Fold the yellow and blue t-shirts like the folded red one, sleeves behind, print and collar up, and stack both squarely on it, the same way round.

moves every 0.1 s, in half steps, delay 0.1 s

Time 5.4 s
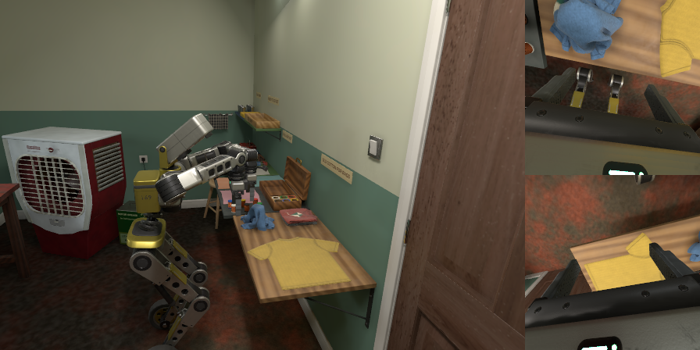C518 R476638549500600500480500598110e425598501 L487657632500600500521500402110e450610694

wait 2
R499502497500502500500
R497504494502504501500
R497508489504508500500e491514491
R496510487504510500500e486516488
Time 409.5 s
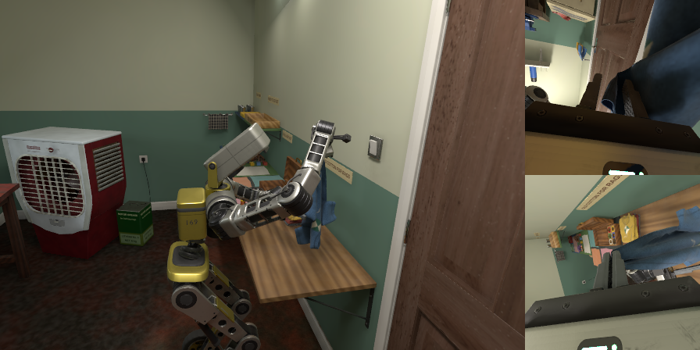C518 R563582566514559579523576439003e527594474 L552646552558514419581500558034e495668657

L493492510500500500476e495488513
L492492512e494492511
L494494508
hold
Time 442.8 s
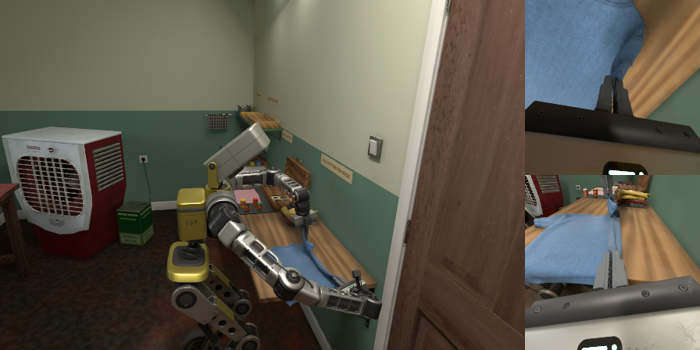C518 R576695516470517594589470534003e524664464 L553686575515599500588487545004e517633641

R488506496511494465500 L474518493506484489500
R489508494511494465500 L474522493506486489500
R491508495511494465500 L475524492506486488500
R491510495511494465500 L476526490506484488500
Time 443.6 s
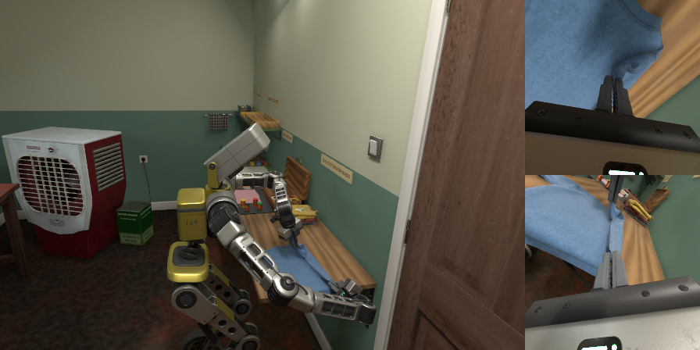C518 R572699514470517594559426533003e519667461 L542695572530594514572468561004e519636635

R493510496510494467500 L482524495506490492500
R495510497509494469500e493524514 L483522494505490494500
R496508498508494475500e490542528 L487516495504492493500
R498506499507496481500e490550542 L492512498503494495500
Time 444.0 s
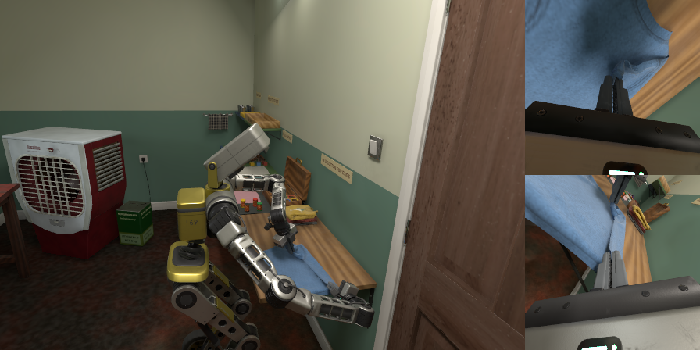C518 R570701513470517594535410528003e517673463 L538701570535591522564460565004e521639629

R498506499506496485500e492548550 L494512499502496496500
R496504500505498487500e493542548 L495510497504498497500
R496504500503500490500e492534541 L495508497504498497500
hold
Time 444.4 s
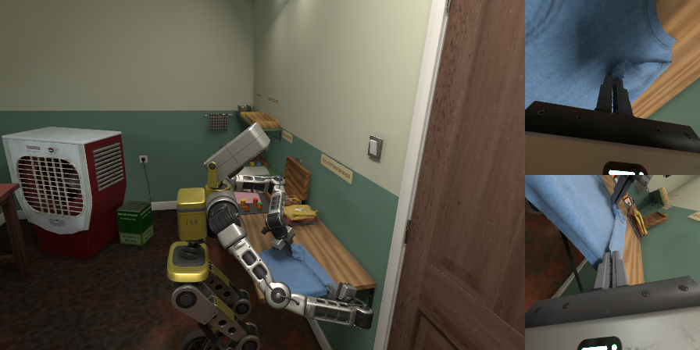C518 R569702513470517594524406524003e515682473 L536703569537590525561457566004e521640626

hold
hold
hold
R501500498500500500514 L500500500499500502497
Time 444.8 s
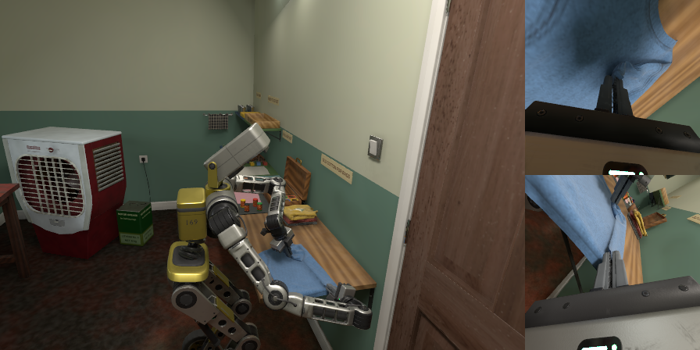C518 R569702513470517594524406525003e515682474 L536703569537589525561456566004e521640626

R501500498500500500506 L500500500497500501505
R501500498 L500502500497500501500
R501500498500502500496 L498502499496498503506
R502502496499504502500 L497502496495498504500
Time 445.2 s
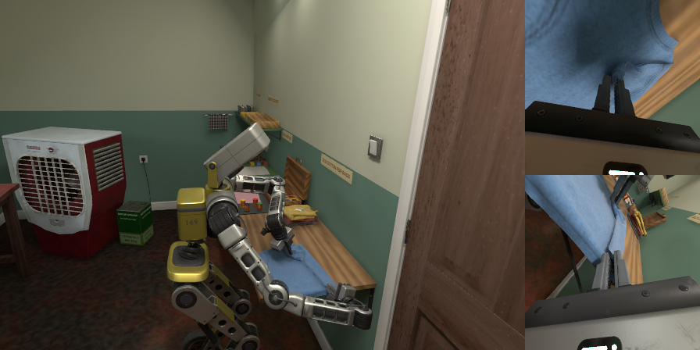C518 R569702513470517594524406525007e516682474 L536704569536590524561458567014e521640627

R504502493498506504500 L495502493495498506500
R506500488498510508500 L492502489492498507500
R507500481496514512500e486496475 L488502485488498510500
R507500474496516512500e486494466 L483502480487498511500
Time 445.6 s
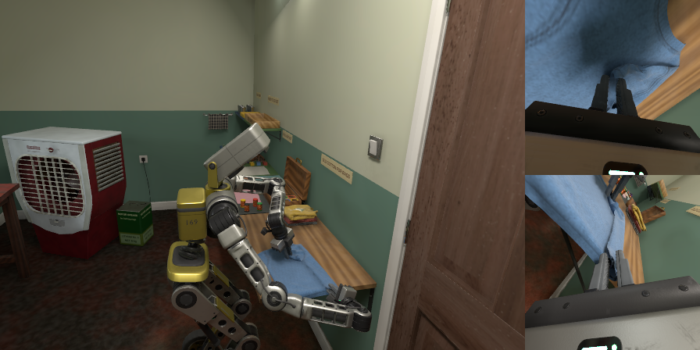C518 R571702510476517596531408524013e513682471 L534704567530593518562466571014e520642628

R509500469498516512503e487492473 L482502477488496510500
R509500466499514511500 L483498476488496510500
R505502464498512508504 L485492477488496510505
R495500461499510506500 L487476477488496510500
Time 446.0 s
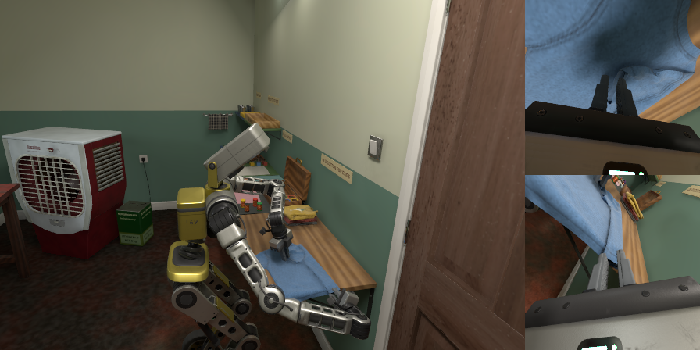C518 R572703503485517597540411522020e511681466 L531703562523597511562477575016e520644628

R484500458499508506506 L486460479488496510507
R475500458500506504500 L479456485491496509500
R470500458501502503506 L469462491491496509504
R463504458504500502500 L453468496492498507500
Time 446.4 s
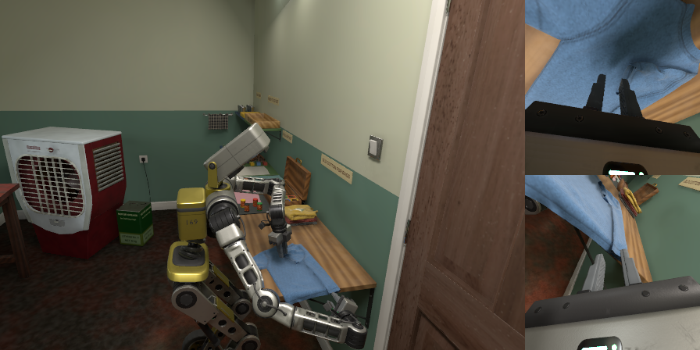C518 R568703495489517598544412520032e507681462 L527696559517598505561486578027e520643628

R458506460504498500507 L437472499492498507504
R451508464503496499500 L428476499492498507500
R448508466502496501500 L429482497493498505500
R447508472504496502500 L437492495495498506500
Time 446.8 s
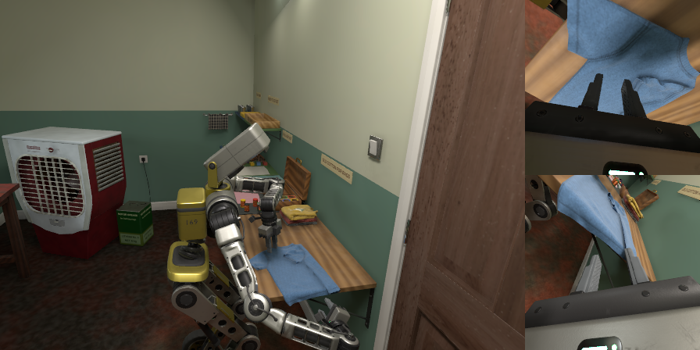C518 R559704486487515598544412519039e500681457 L513690558512599498560494579031e520642630

R448508475504498500504 L446500490495500504500
R447508480504500500500 L455506488496500503500
R447508481 L460508486
R450506483502498501500 L467510485498498504500
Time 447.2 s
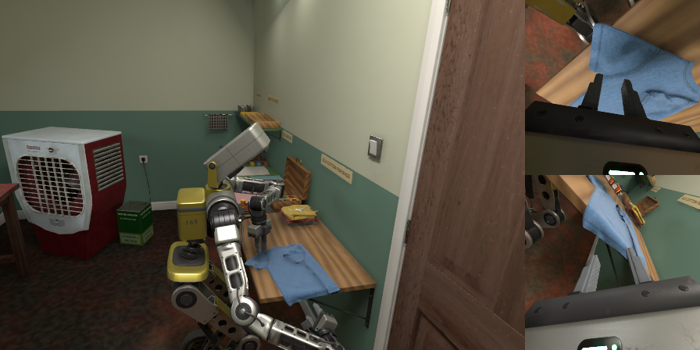C518 R547706481487512598544412517043e490682452 L502690556510599495560498580031e520644627

R457506487504498502500 L476514485
R468506492 L483514489499500502500
R478504495 L488510492
L496504495
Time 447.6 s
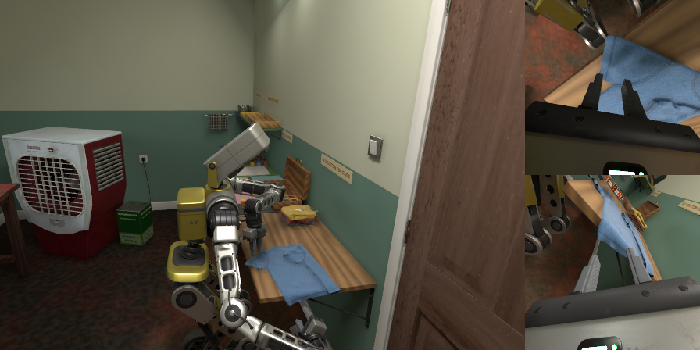C518 R539707479486511598545412516043e482682450 L497693553508599494560499580031e521647623

R496500498
R500500500
hold
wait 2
R500502504501500498503
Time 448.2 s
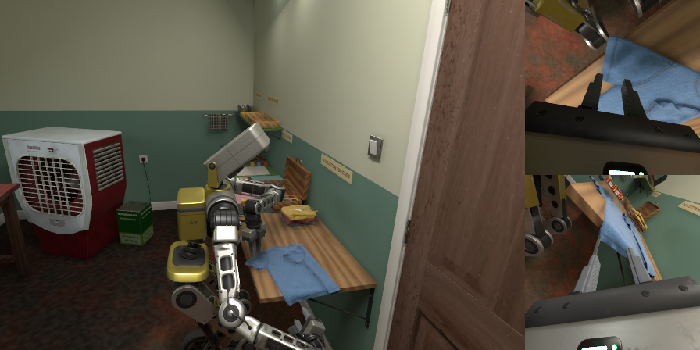C518 R538707478486511598545412516043e481682450 L497693553508599494560500580031e521647622

R502504510503500499506
R501508516 L500502500498502499500
R502510522502500501505 L498504499
R501510528503500499500 L497504501500502500500
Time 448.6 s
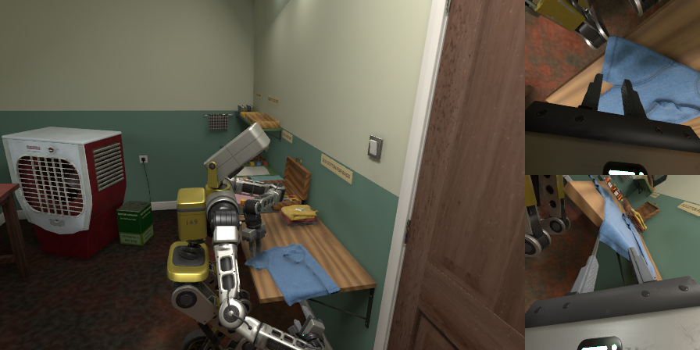C518 R538708481486510599544412515054e481683451 L497693553509599493560500580031e520647622

R502510530503500499504 L498504499
R500512531503500499500 L498506499499502502500
R500510531504500500505 L498506499499504502500
R500508531 L497506501
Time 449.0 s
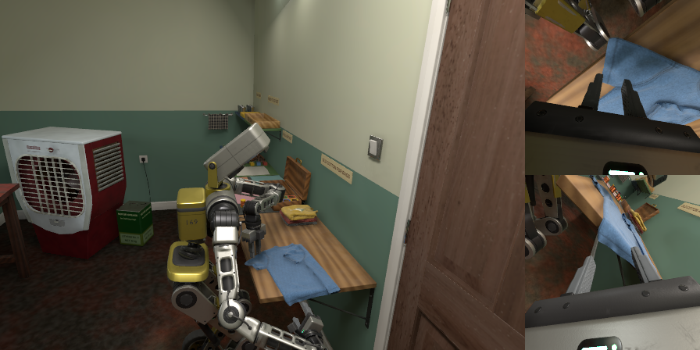C518 R538711488486507599544411512063e480687454 L497695553508599493562501579031e520648623

R500506530502502501503 L497506501500502500500
R496504529503502499500 L498508499
R494502529503500499500 L498508499500502500500
R492500532 L498508499
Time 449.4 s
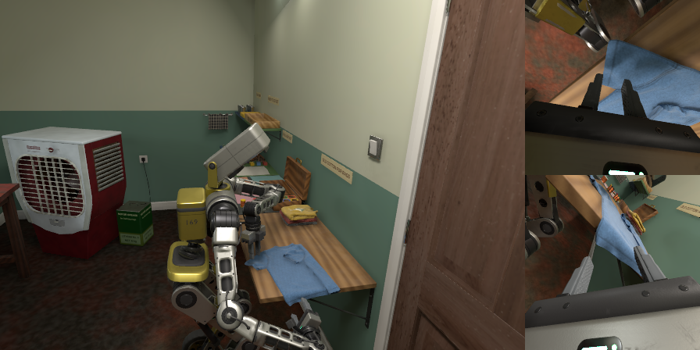C518 R538712495487505599544411510066e478689456 L496696553508599493563501578031e520649623

R493500535e485514515 L497510501
R493500535 L497510501
R493500530 L497512501
R494500524 L496512498
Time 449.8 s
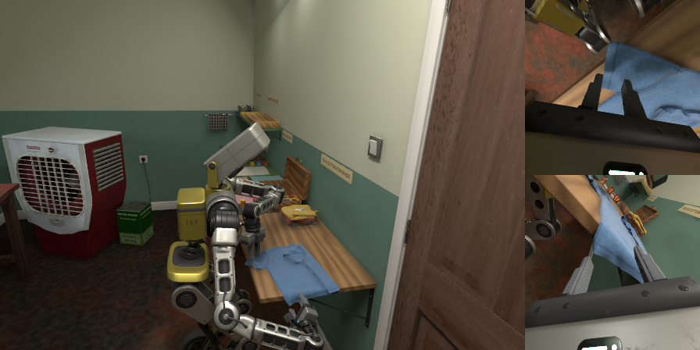C518 R536711502486505599544411511066e475691459 L496698553508599493563501578031e520650623

R496500516500500500496 L496512498
R497492505 L498512499
R497486496500500500494 L500512500
R497480492 L499512502
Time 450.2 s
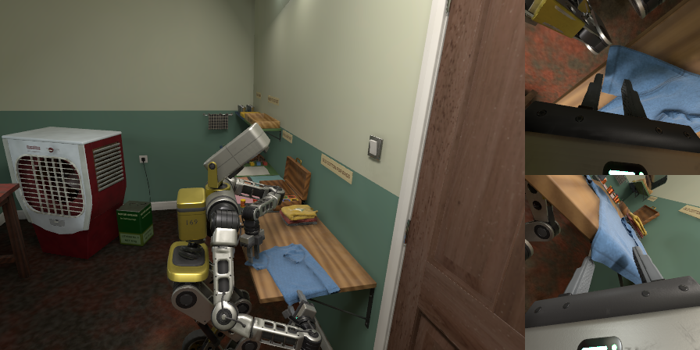C518 R536710504486505599544411511058e473692459 L495701553508599493563501578031e519651623

R496478491500500500490 L499512502
R493480492 L500510500
R491486491502500501492 L500508500
R488490492 L500506500
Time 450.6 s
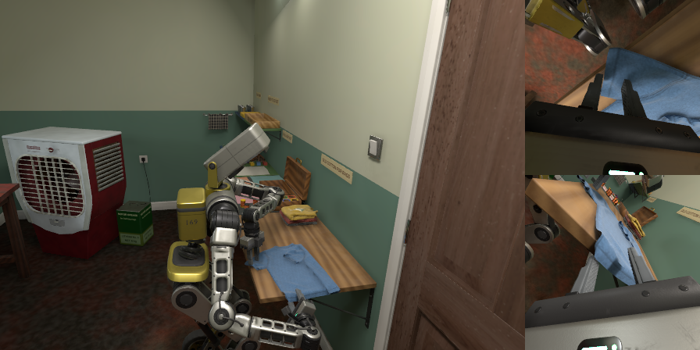C518 R534706502486505599544411511040e472690458 L495703553508599493563501578031e519652623

R488492492500500500496 L500504500
R491496495 L500504500
R495498497
R496498498
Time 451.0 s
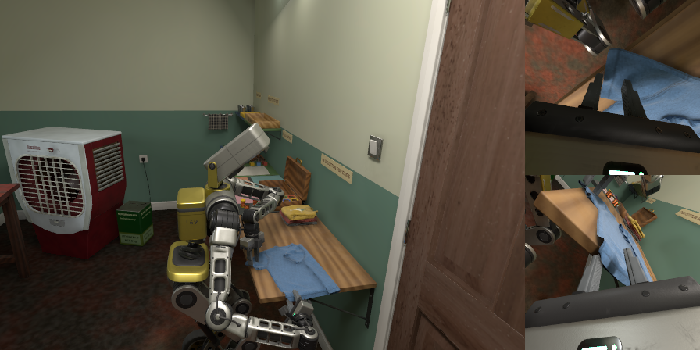C518 R532705501487505599544411510036e469690456 L495704553508599493563501578031e519653623

hold
hold
hold
R501502498503502499500
R502504496504502500500
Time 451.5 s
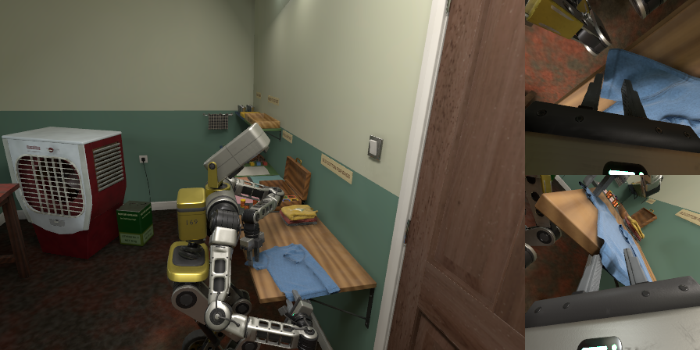C518 R532705501487505599544411510036e469690456 L495704553508599493563501578031e519653623

R502506496508504502500
R503508495512506502500
R504510493515508501500
R505512491515508501500
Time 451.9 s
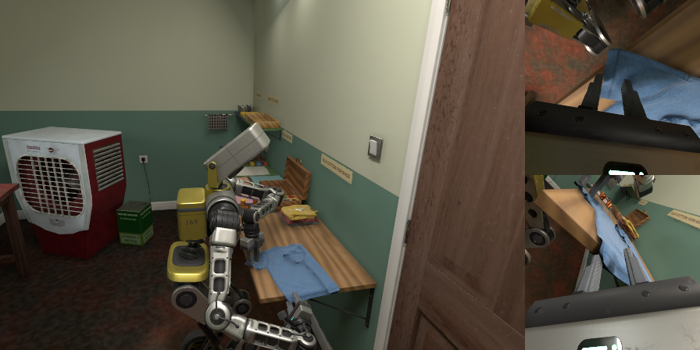C518 R533706500490497599545411502036e469691458 L495704553508599493563501578031e519653623

R505514491517508502500
R504514493517510502500
R504516493518510500500
R504516493518508500500
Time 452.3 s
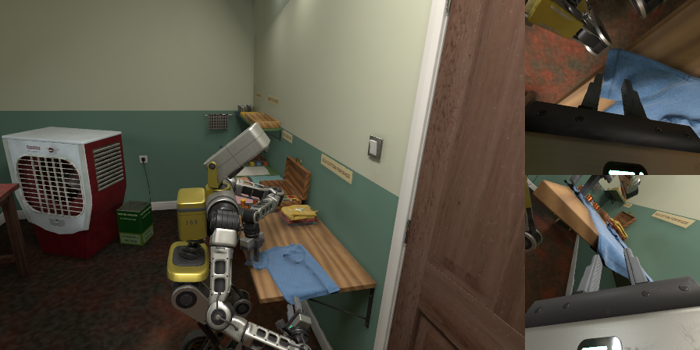C518 R533709498497485599546412488036e469693461 L495704553508599493563501578031e519653623

R504518493518508500500
R502520492516510499500
R502518492514508498500e513514527
R503514495512506499497e515518532
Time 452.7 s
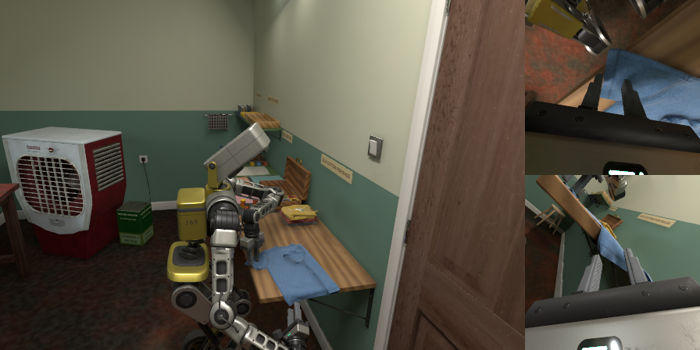C518 R534714496504471596544415472036e472697467 L495704553508599493563501578031e519653623

R501510498509504500497e510514525
R501506498506504501500e503508515
hold
R500500500
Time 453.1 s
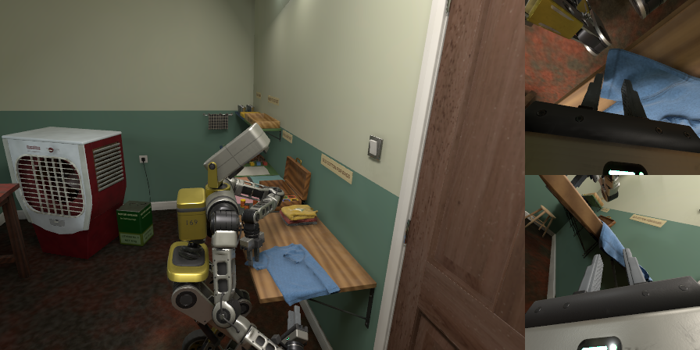C518 R534715495507466594543416466033e474699471 L495704553508599493563501578031e519653623

hold
hold
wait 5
R500500504500500500503
R501502507498498499507
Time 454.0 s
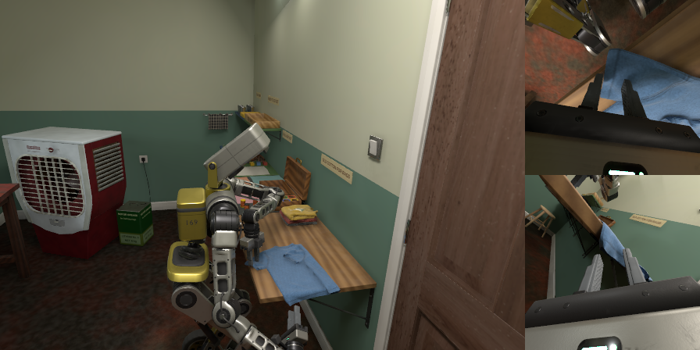C518 R534715495507466594543416467033e474699471 L495704553508599493563501578031e519653623

R502500514
R501494521496498500506
R499492524493496501500
R499492524493496501506
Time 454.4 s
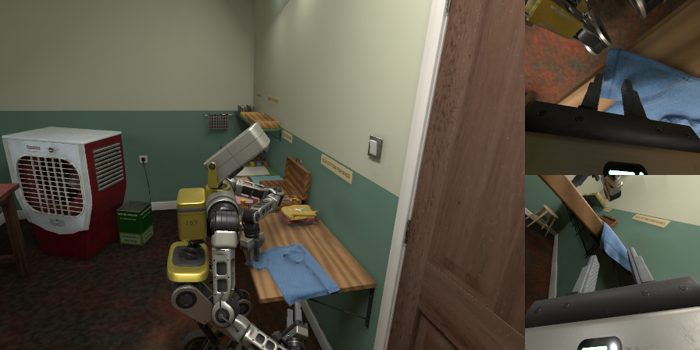C518 R534714499505469595543415470046e473699472 L495704553508599493563501578031e519653623

R500494522493496501500
R500492518493496501506
R500492513493496501500
R500492509494496499500
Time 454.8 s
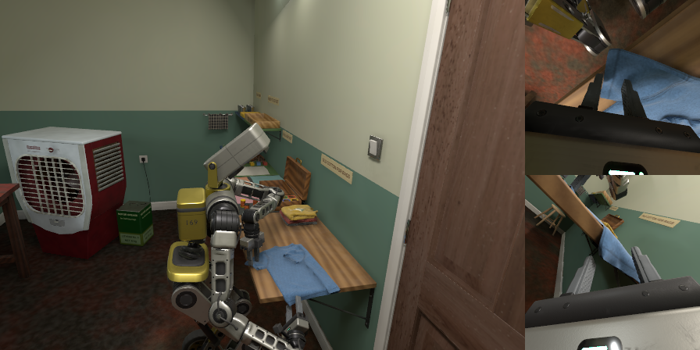C518 R534713504502475597545414476058e470699472 L495704553508599493563501578031e519653623

R500492504491494500500
R500492500489494499495
R499492497489494499500
R497492496488494501495
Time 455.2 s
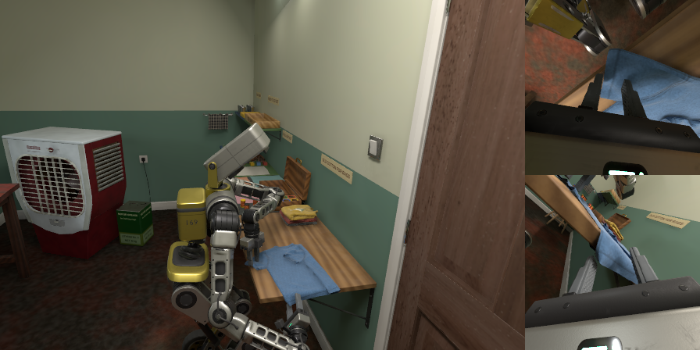C518 R534711504498482598545412485053e470698470 L495704553508599493563501578031e519653623

R497494496488496501500
R496494498489496499491
R496492498489494499500
R494492499489494499492
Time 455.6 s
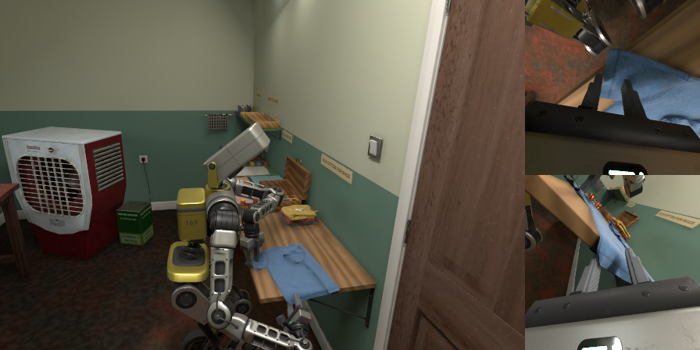C518 R534710504494489599545411493039e469697467 L495704553508599493563501578031e519653623

R491494500489494499500
R490494502489494499491
R490494502489494499500
R493496501489496499491
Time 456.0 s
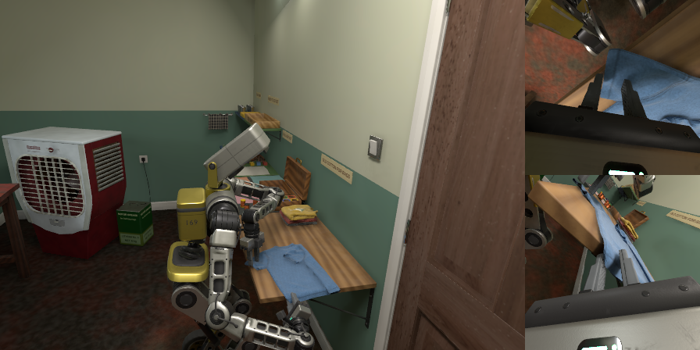C518 R531708504489498599545411503022e468695464 L495704553508599493563501578031e519653623

R494496499491496500500
R492498498491496500493
R492500498494496499493
hold
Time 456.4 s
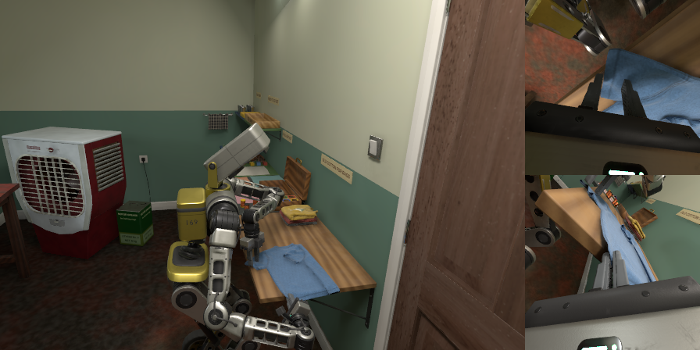C518 R530707504487505599544411510004e467694463 L495704553508599493563501578031e519653623

R496502500
R496504500
R498504499
R500504500
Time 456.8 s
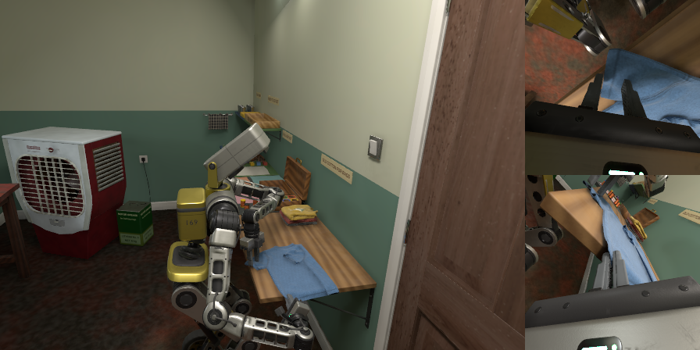C518 R529708503486505599544411510004e467694462 L495704553508599493563501578031e519653623

hold
hold
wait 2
L500504500
L500510500
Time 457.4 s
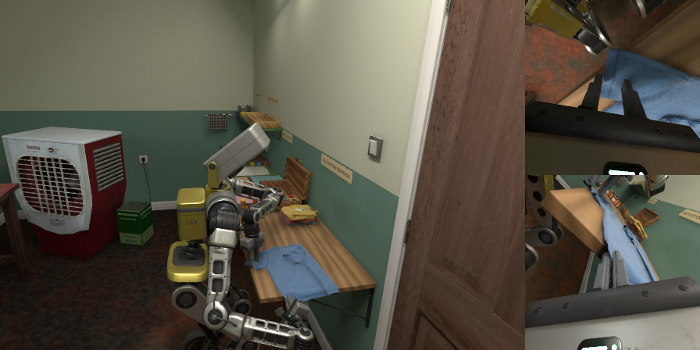C518 R529708503486505599544411510004e467694462 L495704553508599493563501578031e519653623

L500510500
hold
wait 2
L500502500
hold
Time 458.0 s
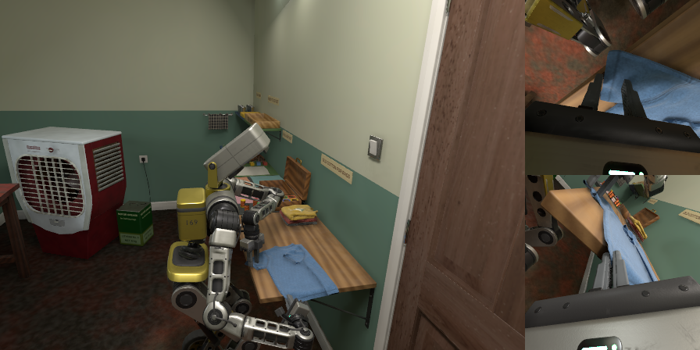C518 R529708503486505599544411510004e467694462 L495706553508599493563501578031e519654623

L500504500
hold
L500502500500500500494
L502502501
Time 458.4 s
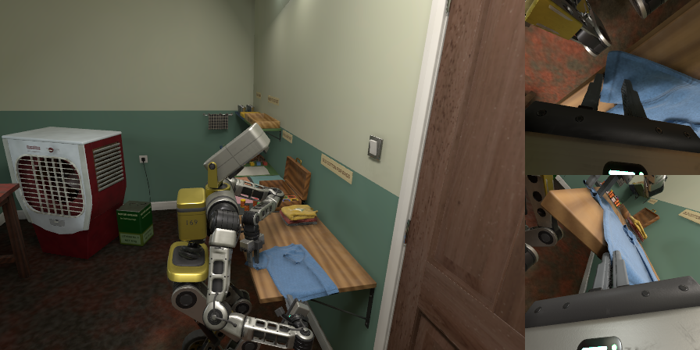C518 R529708503486505599544411510004e467694462 L495706553508599493563501578031e519654623

L503502504500500500492
L504502505
L503502504500500500496
L503504504
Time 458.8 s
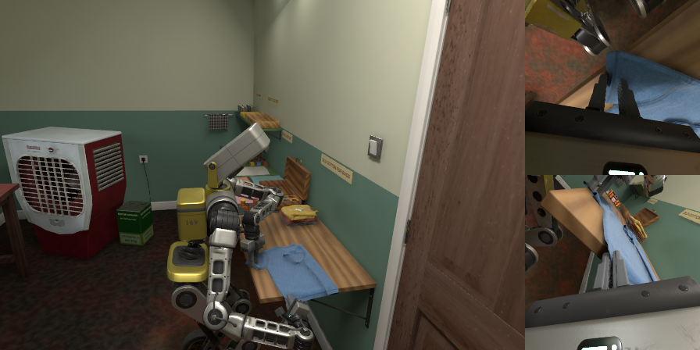C518 R529708503486505599544411510004e467694462 L496707553508599493563501578019e518654624

L503504504500500500495
L503502504
L504502505500500500497
L504504505
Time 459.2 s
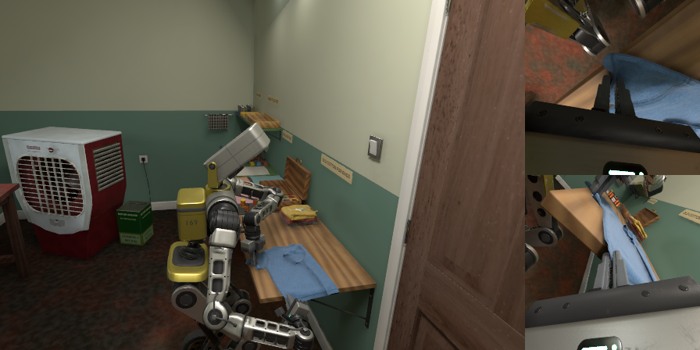C518 R529708503486505599544411510004e467694462 L496707554508599493563501578009e518654625

hold
L503504504
L504506505
hold
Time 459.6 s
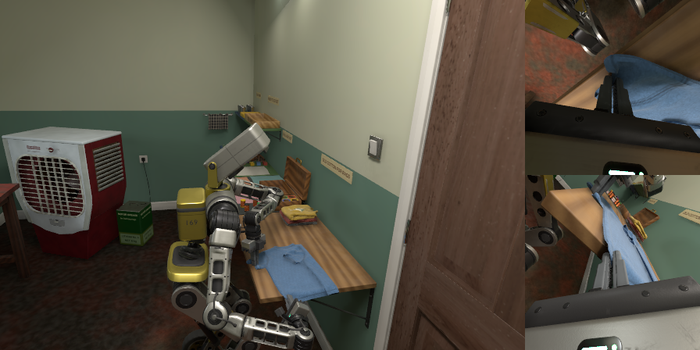C518 R529708503486505599544411510004e467694462 L497707555508599493563501578005e518654626

hold
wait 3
R500496500499500502500 L502502501501502498500
R498492499 L502496501
R498488499498498504500 L502490501
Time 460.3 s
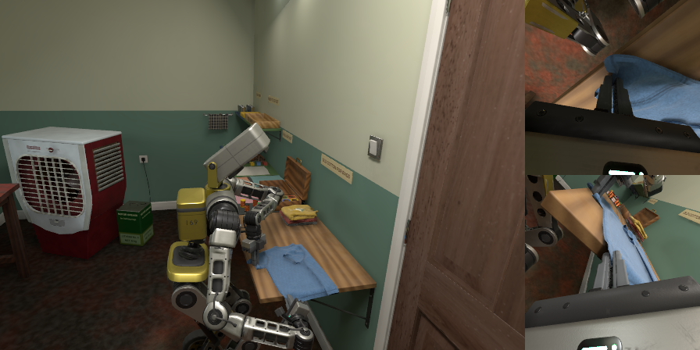C518 R529708504486505599545411511004e467694462 L497707555508599493564501577005e518654626

R498486499497498505500 L502484501500504500500
R498486499495498509500 L502480501500506500500
R499486497494498511500e500486482 L504478502501506498500
R500486500494498515500e503478472 L507480504502508501500
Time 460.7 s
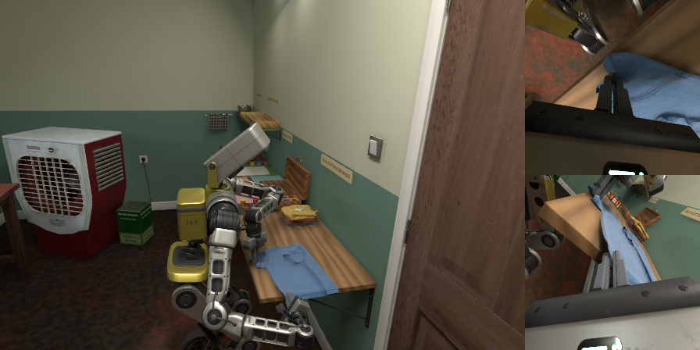C518 R529705503485507599549414514004e467692460 L497703555508599493566500575005e519651626

R502488501494498520500e504480475 L512480504502510501500
R504490502493498521500 L518480505502510501500
R506490501493500521500 L520480506502510501500
R508492502493500523500 L521480507502510501500
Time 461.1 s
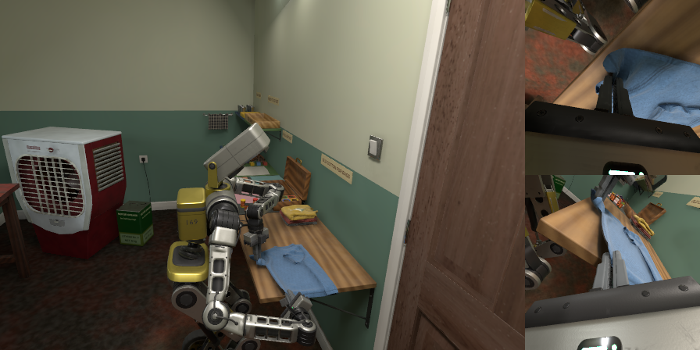C518 R529703503482509598559421518004e468689456 L500700556507600493571499571005e519648628

R508492502492500525500 L520480506502512501500
R508490502491500527500 L521478507502514501500
R508490502492500528500 L525478508502516501500
R508490502492500528500 L525478508501516503500
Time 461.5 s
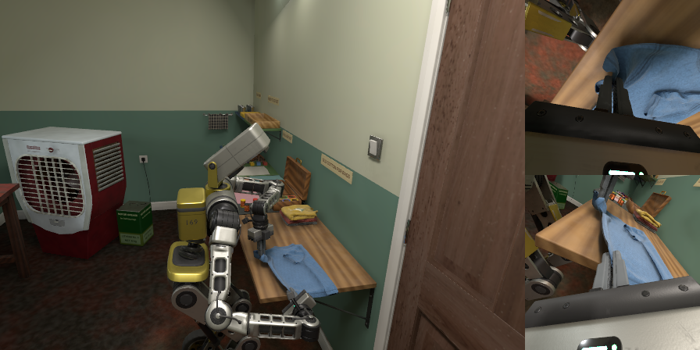C518 R531700504480512597574437523004e471686453 L505694558506600494578499563005e519643631

R510492503490500528500 L525476508501518503500
R510492503490498528500 L527478509502518501500
R512492504492500529500 L527480509502516501500
R512492504492500529500 L525480508502516501500
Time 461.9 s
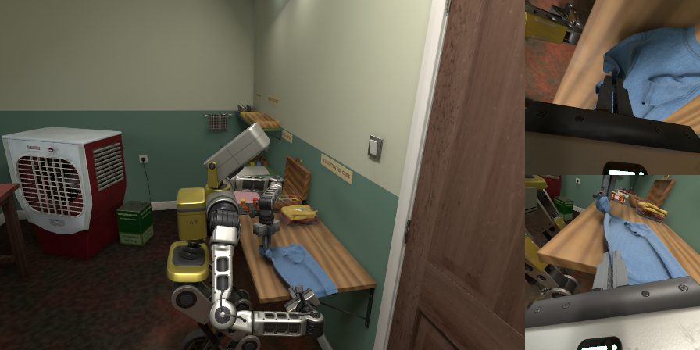C518 R533699504477514596584453527004e474684451 L510690559504600494584500554005e519641633

R510492503490500528500 L523480507502516501500
R510492503491502527500 L523482507502516501500
R512494504491502527500 L523482507502516501500
R512494504490502528500 L523482507503516499500
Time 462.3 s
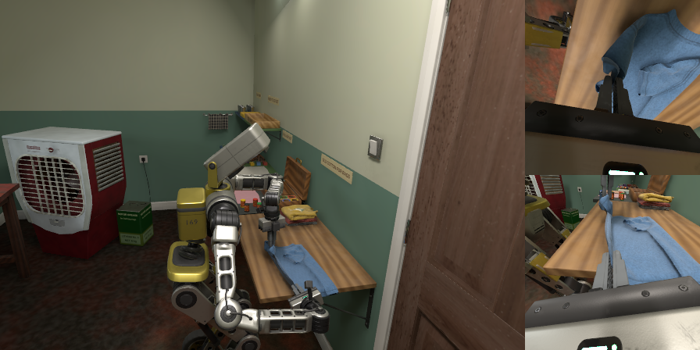C518 R535697505475515596592474529004e477682449 L515686561502600495590500543005e519638635

R512494504490500528500 L521486507502516501500
R512498504490500528500 L521492507499514502500
R512500504490502528500 L523496507498514504500
R512500504490504528500 L523502507499516506500
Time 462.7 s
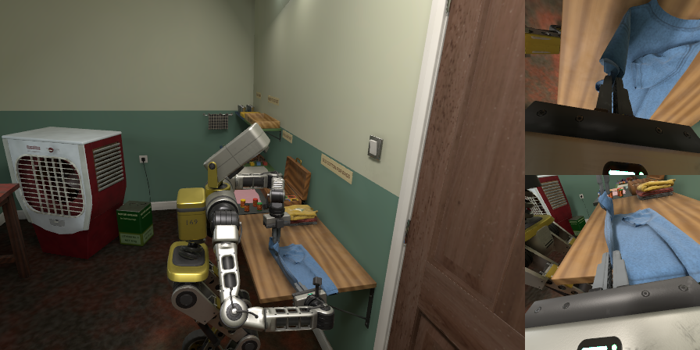C518 R538696506471517594595497529004e482680448 L520683563501600496595500532005e519636637

R510500503490504528500 L523508507497516510500
R512502504492504529500 L523512507496514512500
R512502504492502529500 L523514507496514512500
R510502503489502530500 L523516507496514512500
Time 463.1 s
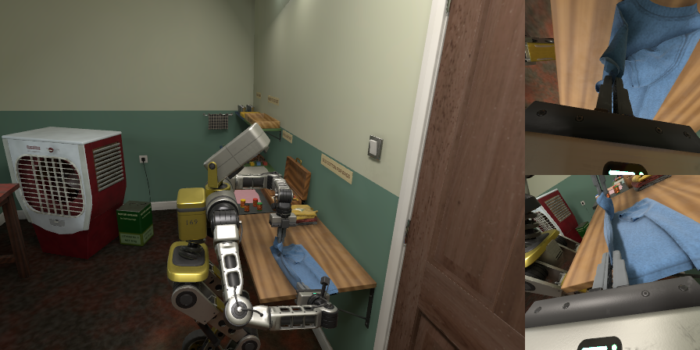C518 R540696507470517594594520526004e485678447 L525684564494600494597507521005e518638638

R510504503489504530500 L523518507496514512500
R510504503492504529500 L521518507496514512500
R511504501492504529500 L521518507498514512500
R511504501490504528500 L523518507498516512500
